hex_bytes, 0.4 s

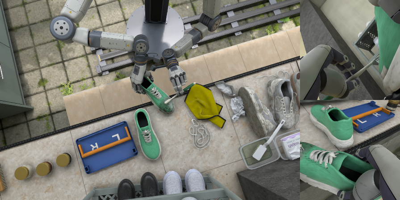R -9 1026 207, 40 87 -30, -59 0 -80, 57, tips 16 12 124, 21 85 126, 4 85 125, -12 83 121, -27 83 109. L 149 1000 168, 34 13 -93, 11 98 17, 6, tips 18 -34 124, 24 -57 126, 7 -54 124, -10 -43 55, -22 -42 50. Base. Camera 1066, 0 99 13, 100 0 0

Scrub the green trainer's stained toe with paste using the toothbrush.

8008008008008008008F08008008008008008008008008008008008008008008008BD78E8456AC7C1B4FFFF7E68088018008008008027EF7FF800800800800800800800800800
